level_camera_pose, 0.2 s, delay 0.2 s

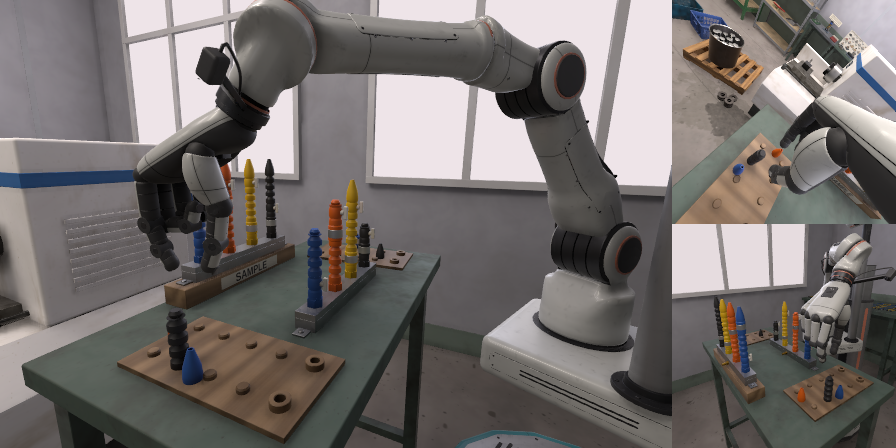R -192 131 414, 2 100 -1, -97 3 25, 21, tips 21 37 177, 21 96 178, 9 62 105, -14 57 94, -31 56 84. Base. Camera 1108, 0 20 98, 100 -1 0
R452533353502600499403503525021t500500500i500500500m500500500r500500500l500500500 B500500500

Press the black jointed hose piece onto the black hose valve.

R448538350502600499405502531020m500500501
